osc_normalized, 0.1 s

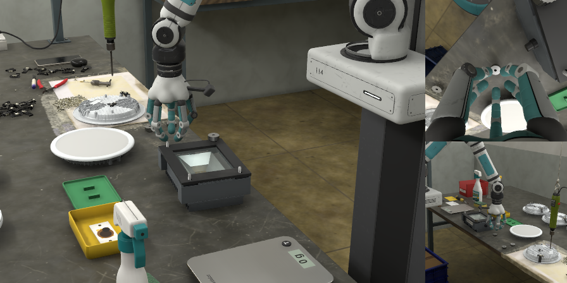R 435 -272 61, 0 0 -100, 99 -14 0, 34, tips 0 -25 147, 24 -8 147, 14 21 146, -15 20 147, -23 -7 146. Camera 1080 1187 716, -42 -82 -39, -89 46 0

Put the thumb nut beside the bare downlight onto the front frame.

[-0.010, 0.002, -0.061, 0.000, 0.000, 0.000, 0.57, 0.000, 0.000, 0.000, 0.000, 0.000, 0.000, 0.000, 0.000, 0.000, 0.000, 0.000, 0.000, 0.000, 0.000, 0.000]
